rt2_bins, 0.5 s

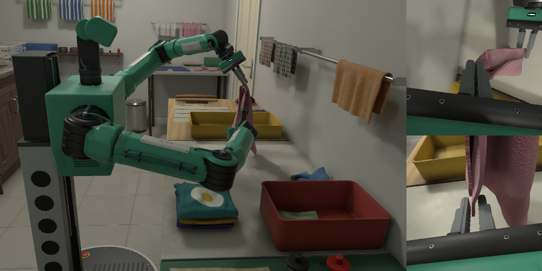R 619 194 108, 2 93 -36, 100 0 5, 13. L 644 221 334, 56 -26 -79, -81 0 -58, 2. Base. Camera 315 -1192 610, 11 93 -34, 99 -10 3

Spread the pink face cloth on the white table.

0 128 128 128 128 129 128 248 128 128 128 128 128 128 247 128 128 128
